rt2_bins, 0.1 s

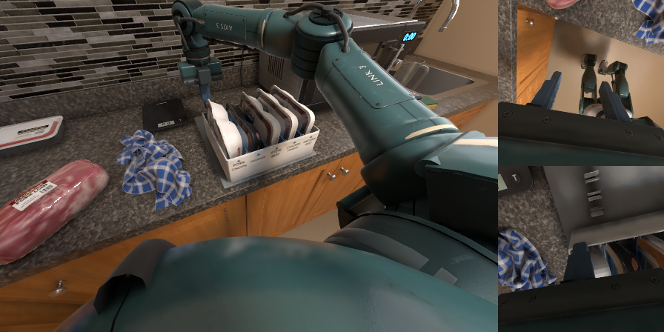R 605 -161 1038, 0 0 -100, -6 -100 0, 0. L 298 259 1183, 1 0 -100, 0 -100 0, 59. Base. Head -29 49. Camera 98 -37 1308, 58 -32 -75, -48 -88 0

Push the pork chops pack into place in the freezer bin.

0 126 128 128 128 128 128 255 128 128 128 128 128 128 117 128 128 128 128 128
